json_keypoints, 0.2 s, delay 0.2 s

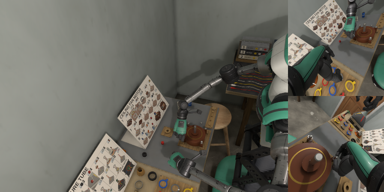R 464 73 58, -1 0 -100, -13 99 1, 1, tips 18 35 106, 18 59 107, 7 43 71, -10 40 63, -21 39 57. L 401 319 188, -11 -14 -98, -82 58 1, 31, tips 16 -15 107, 16 -78 108, 6 -44 75, -10 -40 66, -22 -39 59. Base. Camera 238 836 1235, 37 -62 -70, -91 -39 -13
{"right": {"points": [465.5, 72.7, 177.9, 465.8, 62.7, 57.8, 463.2, 83.9, 57.9], "thumb": [17.6, 34.8, 105.8], "index": [18.3, 58.9, 107.2], "middle": [6.6, 43.5, 71.4], "ring": [-9.7, 40.4, 63.2], "little": [-21.0, 39.0, 56.9]}, "left": {"points": [413.7, 336.2, 306.3, 379.8, 334.1, 188.4, 421.3, 304.7, 187.9], "thumb": [15.7, -15.1, 107.2], "index": [15.8, -78.5, 107.6], "middle": [6.5, -43.6, 74.6], "ring": [-9.9, -40.1, 66.2], "little": [-21.5, -38.9, 59.4]}, "base": [0.0, 0.0, 0.000]}

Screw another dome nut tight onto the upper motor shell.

{"right": {"points": [465.5, 73.0, 178.1, 463.9, 62.9, 58.1, 465.5, 82.8, 58.1], "thumb": [18.8, 46.0, 99.7], "index": [20.3, 47.9, 101.3], "middle": [6.7, 43.5, 66.6], "ring": [-9.7, 40.4, 58.8], "little": [-20.4, 39.6, 54.2]}, "left": {"points": [413.5, 336.1, 306.4, 379.3, 334.1, 188.5, 421.3, 304.4, 188.1], "thumb": [15.8, -15.2, 108.0], "index": [15.7, -78.3, 108.4], "middle": [5.7, -44.1, 74.6], "ring": [-10.0, -40.2, 65.7], "little": [-21.3, -38.9, 59.4]}}
